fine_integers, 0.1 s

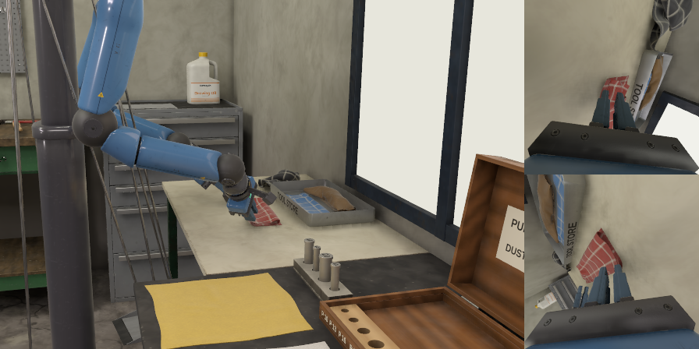R 356 -101 840, 41 60 -69, -41 -56 -72, 13. L 364 144 838, 74 -6 -67, 67 -5 74, 13. Base. Camera -31 -1522 1289, 27 93 -23, 96 -28 1
35614,-10085,83955,-22392,7192,-2820,1285,36445,14377,83757,17849,16506,7311,1282,0,0,0

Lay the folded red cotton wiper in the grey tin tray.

35379,-10485,84367,-22354,7388,-2776,2486,35958,14349,84196,17809,16599,7208,2482,3,1,0
